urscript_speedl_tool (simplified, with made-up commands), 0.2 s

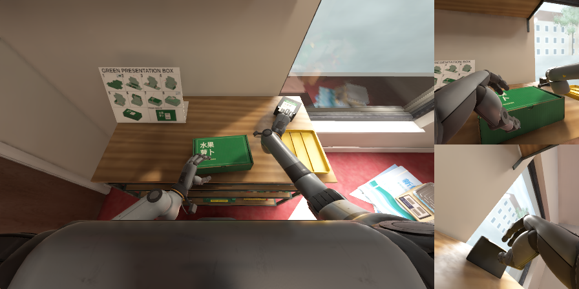R 363 607 564, 48 49 73, 30 -87 40, 24, tips 17 27 123, 25 67 124, 6 67 125, -14 67 121. L -42 577 240, 64 63 44, 9 51 -86, 68, tips 17 -5 124, 27 -89 125, 6 -89 125, -16 -89 121. Base. Head 0 58. Camera 1489, 0 85 53, 100 0 0

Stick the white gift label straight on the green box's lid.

right: speedl(in_tool([0.001, 0.013, 0.027, 0.00, 0.00, 0.00]), a=5)
right: rq_move(193)
right: set_thumb([0.000, 0.000, 0.000])
right: set_index([0.000, 0.000, 0.000])
right: set_middle([0.000, 0.000, 0.000])
right: set_ring([0.000, 0.000, 0.000])
left: speedl(in_tool([0.000, 0.000, 0.000, 0.00, 0.00, 0.00]), a=5)
left: rq_move(73)
left: set_thumb([0.000, 0.000, 0.000])
left: set_index([0.000, 0.000, 0.000])
left: set_middle([0.000, 0.000, 0.000])
left: set_ring([0.000, 0.000, 0.000])
set_base([0.000, 0.000, 0.00])
set_head([0.00, 0.00])
